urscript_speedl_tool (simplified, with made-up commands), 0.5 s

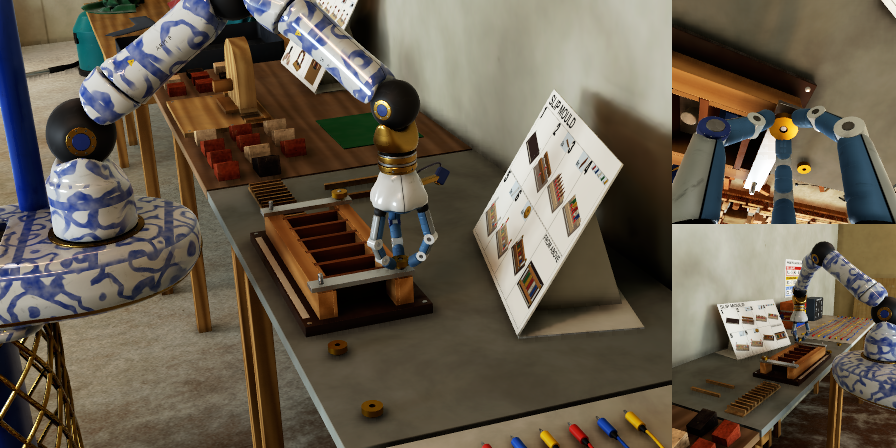R 57 689 1566, -1 100 0, 13 0 -99, 22, tips 0 -19 145, 16 8 145, -17 9 145. Base. Camera 1638, -2 37 93, 100 7 0

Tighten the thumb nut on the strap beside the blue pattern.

speedl(in_tool([0.000, 0.000, 0.000, 0.01, 0.00, 2.10]), a=5)
rq_move(243)
set_thumb([0.000, 0.000, 0.000])
set_index([0.000, 0.000, 0.000])
set_middle([0.002, -0.002, 0.001])
set_base([0.000, 0.000, 0.000])
